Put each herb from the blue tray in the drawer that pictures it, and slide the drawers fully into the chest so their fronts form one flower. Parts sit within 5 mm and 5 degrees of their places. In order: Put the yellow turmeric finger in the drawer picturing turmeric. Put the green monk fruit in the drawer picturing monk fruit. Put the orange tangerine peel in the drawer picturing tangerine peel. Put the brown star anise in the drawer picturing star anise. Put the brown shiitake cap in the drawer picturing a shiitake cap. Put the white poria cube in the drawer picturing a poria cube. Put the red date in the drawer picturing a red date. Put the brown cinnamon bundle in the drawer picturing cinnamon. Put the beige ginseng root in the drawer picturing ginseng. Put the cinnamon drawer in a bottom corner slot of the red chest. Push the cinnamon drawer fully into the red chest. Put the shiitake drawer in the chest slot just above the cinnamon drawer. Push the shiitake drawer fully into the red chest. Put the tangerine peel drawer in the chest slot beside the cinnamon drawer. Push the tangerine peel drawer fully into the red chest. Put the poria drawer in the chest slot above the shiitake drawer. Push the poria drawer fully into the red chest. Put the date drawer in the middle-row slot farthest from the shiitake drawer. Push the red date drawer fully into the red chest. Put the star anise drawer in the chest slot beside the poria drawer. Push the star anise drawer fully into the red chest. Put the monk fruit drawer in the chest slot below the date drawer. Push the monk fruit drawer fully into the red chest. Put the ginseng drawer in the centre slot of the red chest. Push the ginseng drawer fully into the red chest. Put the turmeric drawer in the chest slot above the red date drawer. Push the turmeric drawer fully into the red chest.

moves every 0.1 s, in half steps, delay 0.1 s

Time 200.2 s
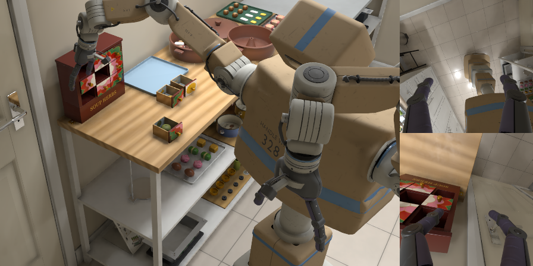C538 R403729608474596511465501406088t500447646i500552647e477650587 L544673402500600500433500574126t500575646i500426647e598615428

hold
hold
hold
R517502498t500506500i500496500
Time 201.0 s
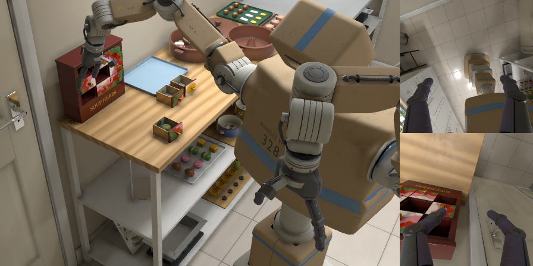C538 R410732608474596511462500407079t500453646i500548647e482649592 L544673403500600500433500574126t500575646i500426647e598615428

R599536495499510498500t500499500i500496500
R605538492499510498500t500508500i500486499
R605536492499510498500t500499500i500503500
R605536492499510498500e555486520
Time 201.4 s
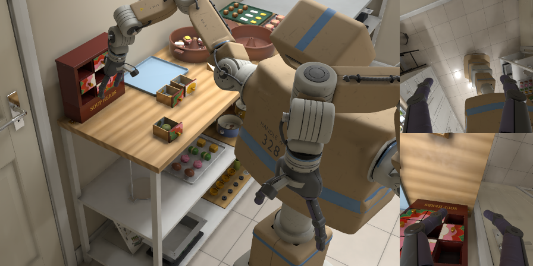C538 R429739607475596513456500410066t500456646i500539646e495647602 L544673403500600500433500574126t500575646i500426647e598615428

R605538494499510498500
R603538494499510498500
R603538494499510498500
R607538493499510498500
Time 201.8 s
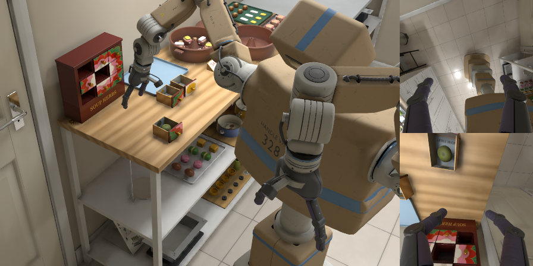C538 R450748606476596514449500414075t500454646i500545647e507645606 L544673403500600500433500574126t500575646i500426647e598615429

R605536494499510498500
R605536494499510498500
R599538495500510500500
R584542495500508500500
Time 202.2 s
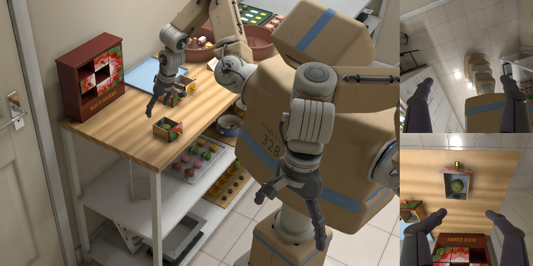C538 R471756605478596515443500418075t500454646i500546647e517645609 L544673403500600500433500574126t500575646i500426647e598615429

R565546496499506498500
R537540499
R516532500501502498500
R506516500
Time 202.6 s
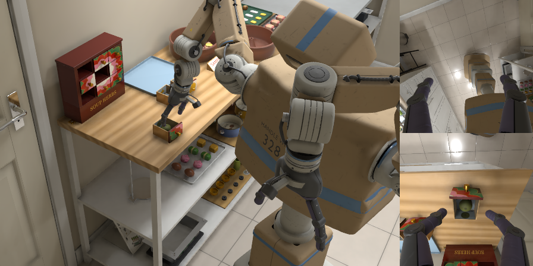C538 R482765604479597515440500420075t500454646i500546647e522650612 L544673403500600500433500574126t500575646i500426647e598615429

hold
hold
hold
hold
